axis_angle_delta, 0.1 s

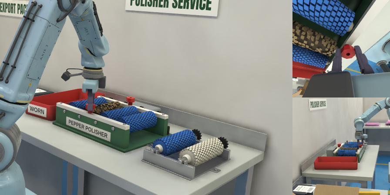R 441 82 100, 0 0 -100, -75 -66 0, 30. Camera -361 -811 404, 75 62 -22, 65 -76 7

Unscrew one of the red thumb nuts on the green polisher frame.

position: -0.8 0.5 -0.1; rotation: 0.00 0.00 1.00 26.4; gripper: 0.1
